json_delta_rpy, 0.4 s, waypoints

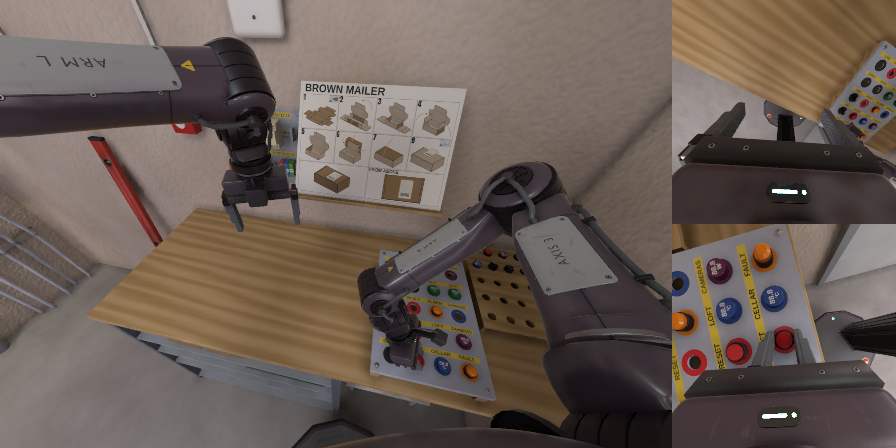R 276 -257 81, -26 -43 -87, -85 52 0, 27. L 513 66 401, 0 0 -100, 0 -100 0, 110. Base. Camera 138 -15 734, 71 -13 -69, -18 -98 0

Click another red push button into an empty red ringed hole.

{"right": {"position": {"x": 0.1, "y": -0.2, "z": 0.4}, "rotation": {"roll": 0.0, "pitch": 0.1, "yaw": 0.0}, "grip": 0.37}, "left": {"position": {"x": 0.1, "y": -0.1, "z": -0.3}}, "base": {"forward": 0.0, "left": -0.1, "turn_left": 0.0}}
